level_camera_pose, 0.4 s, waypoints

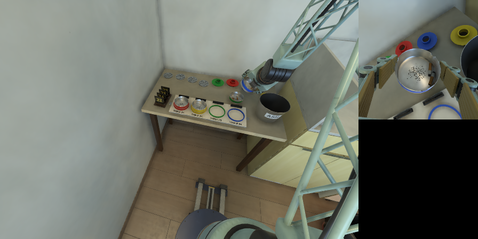R 458 564 740, 19 71 68, 62 46 -64, 99. Base. Camera 758, 0 79 62, 100 0 0
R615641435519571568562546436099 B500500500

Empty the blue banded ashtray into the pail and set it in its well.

R639637421529571565535555424088
